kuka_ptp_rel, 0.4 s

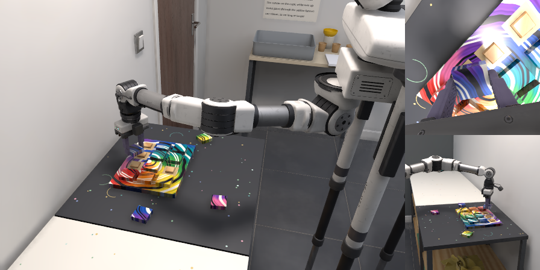R joints -35 97 100 68 79 83 1, 875 18 80, 0 0 -100, -54 -84 0, 49. Torso joints 639. Base. Camera 439 934 749, 17 -83 -52, -98 -22 3

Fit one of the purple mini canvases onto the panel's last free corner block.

PTP_REL {A1 8.26, A2 0.11, A3 1.64, A4 0.06, A5 -0.84, A6 -1.43, A7 -33.77}
GRIP(47.8)
